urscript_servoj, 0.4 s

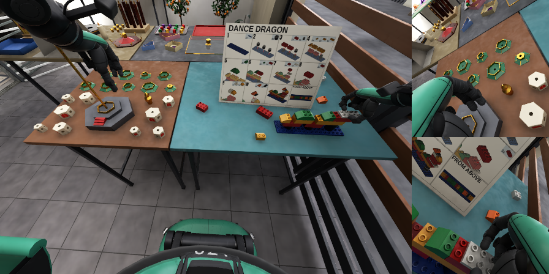R joints 63 88 -59 97 81 -47 12, 533 -477 862, 0 0 -100, 100 0 0, 16, tips 19 25 106, 19 67 108, 6 45 63, -11 43 56, -22 42 51. L joints 106 73 -79 121 66 -86 62, 512 287 1000, 0 0 -100, -96 -27 0, 60, tips 15 -9 125, 23 -84 126, 6 -84 125, -10 -41 66, -22 -39 60. Torso joints 191. Base. Head 3 44. Camera 160 6 1225, 57 4 -82, 5 -100 -1
servoj([1.1072, 1.5340, -1.0316, 1.6875, 1.4119, -0.8187, 0.2057]) # right
rq_move(214) # right
set_thumb([0.019, 0.025, 0.106]) # right
set_index([0.019, 0.067, 0.108]) # right
set_middle([0.006, 0.045, 0.063]) # right
set_ring([-0.011, 0.043, 0.056]) # right
set_little([-0.022, 0.042, 0.051]) # right
servoj([1.8494, 1.2741, -1.3821, 2.1050, 1.1559, -1.4988, 1.0829]) # left
rq_move(96) # left
set_thumb([0.015, -0.009, 0.125]) # left
set_index([0.023, -0.084, 0.126]) # left
set_middle([0.006, -0.084, 0.125]) # left
set_ring([-0.010, -0.041, 0.066]) # left
set_little([-0.022, -0.039, 0.060]) # left
set_torso([0.191])
set_base([0.000, 0.000, 0.0000])
set_head([0.0516, 0.7678])

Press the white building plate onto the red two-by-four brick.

servoj([1.0919, 1.5229, -1.0454, 1.6742, 1.4075, -0.8004, 0.2040]) # right
rq_move(253) # right
set_thumb([0.020, 0.041, 0.099]) # right
set_index([0.021, 0.050, 0.100]) # right
set_little([-0.022, 0.041, 0.051]) # right
servoj([1.8514, 1.2648, -1.3819, 2.0982, 1.1554, -1.5032, 1.0833]) # left
set_thumb([0.015, -0.010, 0.125]) # left
set_little([-0.021, -0.039, 0.060]) # left
set_base([0.000, 0.000, -0.0001])
